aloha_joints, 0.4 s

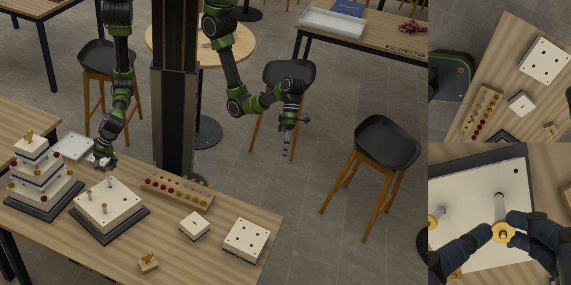R joints -8 -4 106 -29 -77 -128, 483 -207 942, -1 4 -100, -73 69 3, 13, tips 0 -15 144, 12 14 145, -12 16 145. L joints 49 23 116 29 -107 151, 439 550 1194, 0 0 -100, 100 4 0, 126, tips 0 75 145, 12 -74 147, -12 -74 147. Torso joints 768. Base. Camera 1756 305 2293, -75 -2 -66, -10 99 7
[0.850, 0.410, 2.033, 0.511, -1.876, 2.634, 1.00, 0.000, 0.075, 0.145, 0.012, -0.074, 0.147, -0.012, -0.074, 0.147, -0.148, -0.065, 1.847, -0.508, -1.348, -2.225, 0.10, 0.000, -0.015, 0.144, 0.012, 0.014, 0.145, -0.012, 0.016, 0.145, 0.768, 0.000, 0.000, 0.000]

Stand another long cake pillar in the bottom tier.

[0.850, 0.410, 2.033, 0.511, -1.876, 2.634, 1.00, 0.000, 0.075, 0.145, 0.012, -0.074, 0.147, -0.012, -0.074, 0.147, -0.148, -0.064, 1.812, -0.510, -1.321, -2.210, 0.00, 0.000, 0.003, 0.136, 0.012, 0.000, 0.139, -0.012, -0.002, 0.138, 0.768, 0.000, 0.000, 0.000]
